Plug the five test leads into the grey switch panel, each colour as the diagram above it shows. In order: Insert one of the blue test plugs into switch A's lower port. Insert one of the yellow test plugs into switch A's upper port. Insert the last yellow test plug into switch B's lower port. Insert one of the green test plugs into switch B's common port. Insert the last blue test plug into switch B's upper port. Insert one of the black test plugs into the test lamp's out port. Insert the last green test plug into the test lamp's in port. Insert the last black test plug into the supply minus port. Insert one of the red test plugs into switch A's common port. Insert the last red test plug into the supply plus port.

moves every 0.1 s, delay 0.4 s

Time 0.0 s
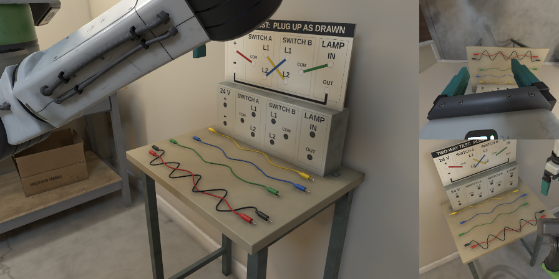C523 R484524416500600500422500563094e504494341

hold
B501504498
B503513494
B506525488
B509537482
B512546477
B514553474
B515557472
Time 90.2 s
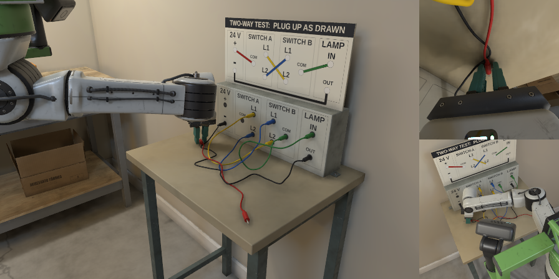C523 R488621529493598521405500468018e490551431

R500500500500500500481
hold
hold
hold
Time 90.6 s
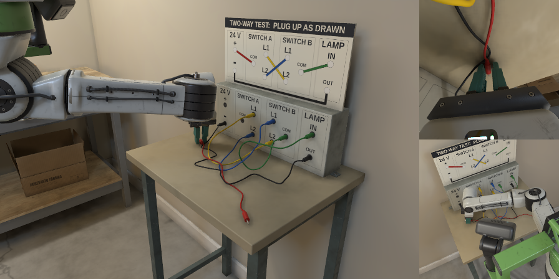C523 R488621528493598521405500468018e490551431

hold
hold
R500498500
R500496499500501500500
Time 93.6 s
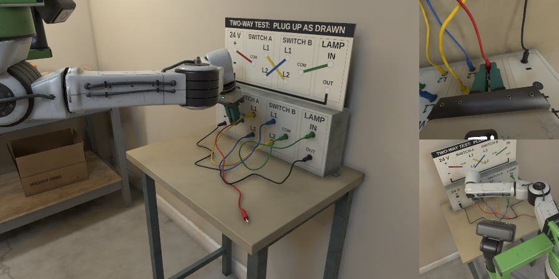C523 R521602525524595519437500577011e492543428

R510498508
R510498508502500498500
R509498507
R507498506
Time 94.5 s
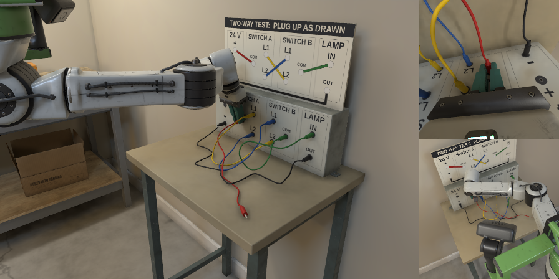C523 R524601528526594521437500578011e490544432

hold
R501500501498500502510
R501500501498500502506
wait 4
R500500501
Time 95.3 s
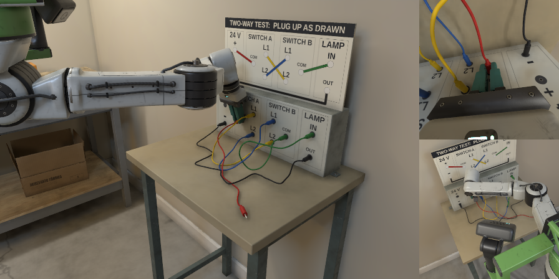C523 R524601528526594521437500577011e491544431

R499501499500500500500
R498501499501500499500
Re501496499
hold
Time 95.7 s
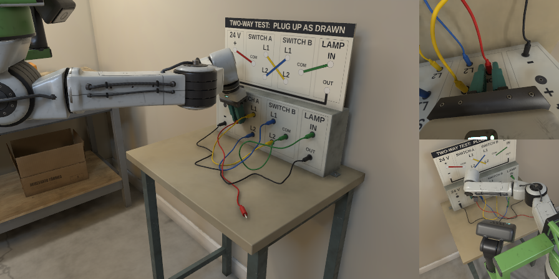C523 R524601528525594521437500577017e491544432

R499499499
hold
hold
hold
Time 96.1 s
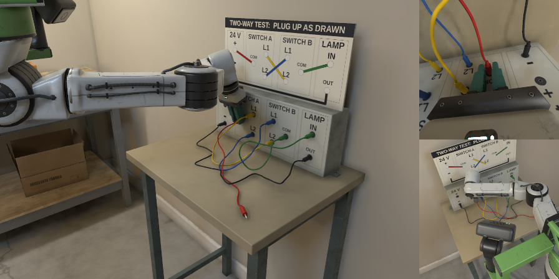C523 R524602528526594522437499577017e491544430

R500500500500500500482
hold
hold
hold
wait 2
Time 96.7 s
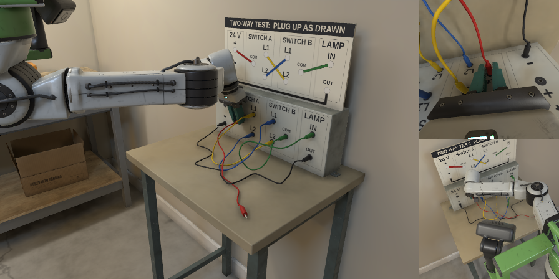C523 R524602528526594522437499577017e491543430

R501499501500500499500
R504498503
R506498505501500498500
R508497506
R509497507
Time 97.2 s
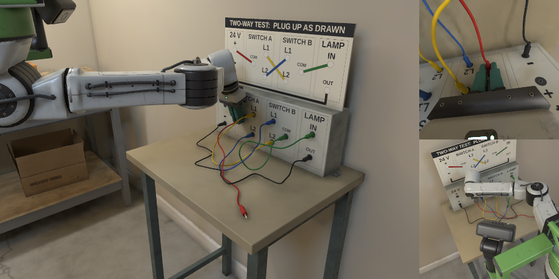C523 R524602528526594522437499578011e491543430

R508498506503500497500
R505498504503500497500
R501499500501500499500
R499500499
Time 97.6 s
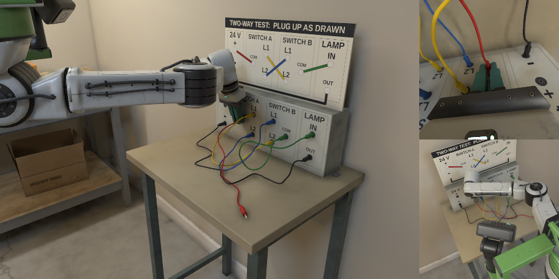C523 R524602528526594521437501578012e490543432

hold
R499500500500500500500
hold
hold
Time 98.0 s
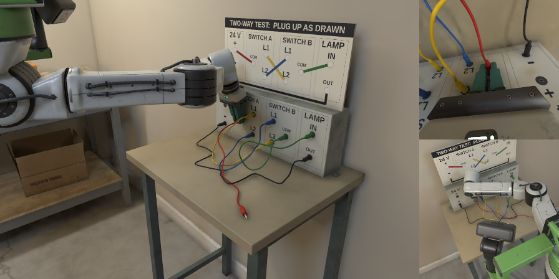C523 R524602528526594521437500578011e491543431

R499499499500500500514
hold
hold
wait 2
R500500500
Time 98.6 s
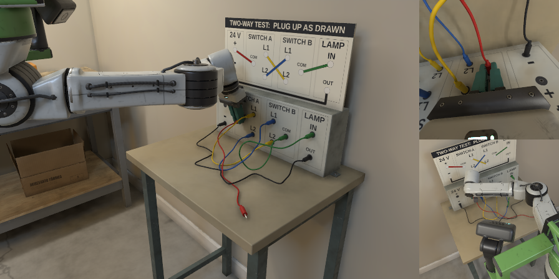C523 R524602528527594522437500578011e491544431

R497495497500501500500
R491486492500503500500
R485477486500508500500
R481472480500514500500e505483485
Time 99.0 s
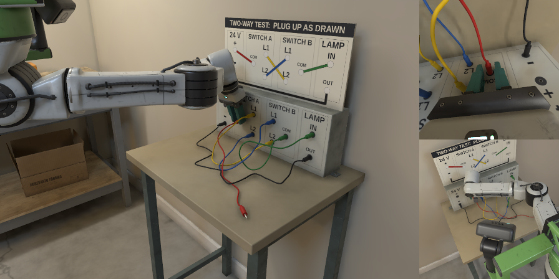C523 R524602528527594522437500578025e491544431

R482474472500519500500e505484481
R485480463500524500500e505486477
R490490455500526501500
R495498448500527501500
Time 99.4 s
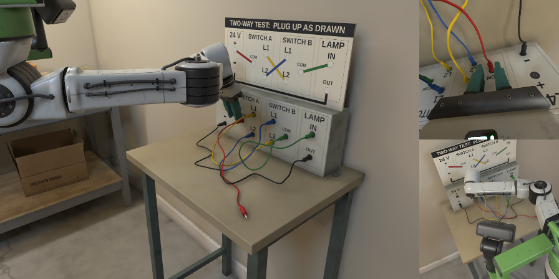C523 R519595524529594519444500583025e492541427

R498505443500527500500
R499507442499527500500e503505463
R499507442499527500500e502502463
R498507442500528500500e499492461
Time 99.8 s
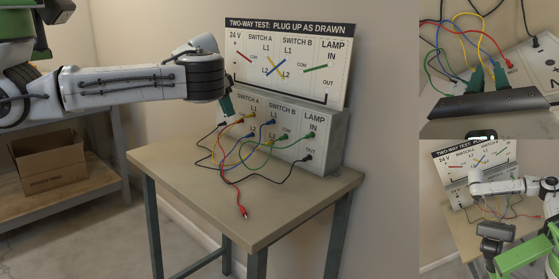C523 R514588507534594509476500597025e494536417

R498507442500528501500e497486462
R498506442499527501500e495488462
R498506442499527500500e493483461
R498506442500527500500e491486461
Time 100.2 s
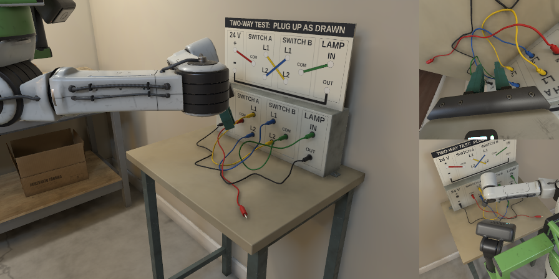C523 R514590482535594495516500599025e496537401

R498505443500527500500e490495462
R497509444500526501500e488504462
R499510449500525500500e487505464
R501515456500524500500e489508473
